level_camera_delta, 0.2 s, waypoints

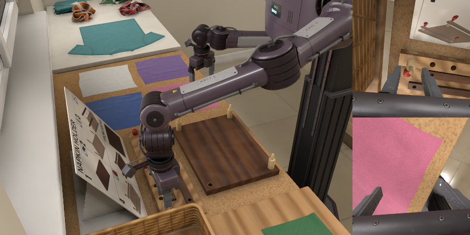R 75 752 1330, 0 100 0, 72 0 69, 110. L -70 726 644, 0 100 0, -40 0 92, 38. Base. Camera 814, -3 58 81, 100 5 0

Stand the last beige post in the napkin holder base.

R500500500500500500500 L500523500500500500500 B500500500
